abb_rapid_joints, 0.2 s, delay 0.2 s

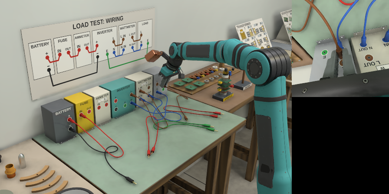R joints 36 11 93 10 53 -24, 715 -443 99, 40 -12 -91, 29 96 0, 11. Camera 106 1005 742, 40 -82 -42, -90 -44 0
MoveAbsJ [36.4,10.8,93.3,10.3,52.9,-24.1], vmax, fine, tool0;
g_MoveTo 10.7;

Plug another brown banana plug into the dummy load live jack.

MoveAbsJ [36.2,11.0,93.2,9.8,52.1,-23.4], vmax, fine, tool0;
g_MoveTo 0.0;
